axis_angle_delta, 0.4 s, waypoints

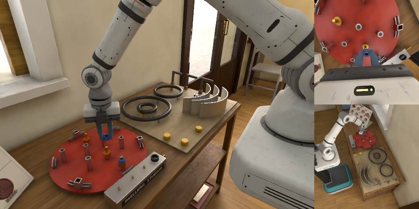R 575 238 119, 0 0 -100, -68 -74 0, 21. Base. Camera 96 593 535, 52 -72 -46, -81 -59 0

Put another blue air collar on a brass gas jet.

position: 0.3 0.7 -1.9; rotation: 0.07 0.25 0.96 0.2; gripper: 0.0
base: 0.1 0.0 0.0
